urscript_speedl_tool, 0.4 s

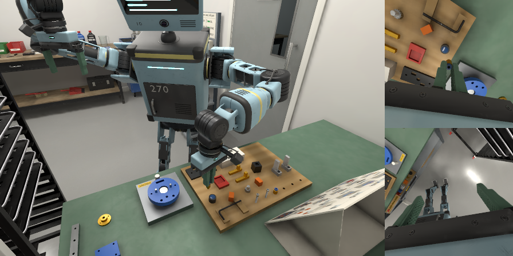R -428 193 693, 0 100 0, -98 0 19, 110. L 50 485 459, 0 100 0, -75 0 -66, 11. Base. Camera 603, 0 53 85, 100 0 0

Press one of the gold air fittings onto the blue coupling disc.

speedl(in_tool([0.000, 0.000, 0.000, 0.00, 0.00, 0.00]), a=5) # right
rq_move(0) # right
speedl(in_tool([-0.120, 0.203, -0.012, 0.00, 0.00, 0.00]), a=5) # left
rq_move(254) # left
set_base([0.000, 0.000, 0.000])
